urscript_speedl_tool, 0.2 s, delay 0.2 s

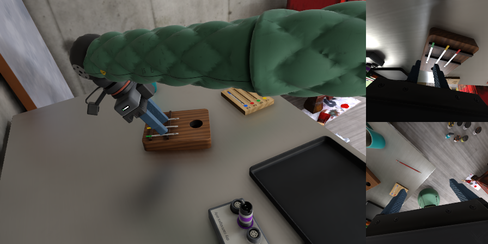R 72 169 932, 0 100 0, 24 0 97, 110. L -92 378 477, 50 86 1, 0 0 100, 32. Camera 1314, -7 62 78, 99 11 0

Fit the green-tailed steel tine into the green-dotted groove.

speedl(in_tool([0.000, 0.000, 0.000, 0.00, 0.00, 0.00]), a=5) # right
rq_move(0) # right
speedl(in_tool([0.001, 0.003, -0.004, 0.00, 0.00, 0.00]), a=5) # left
rq_move(181) # left
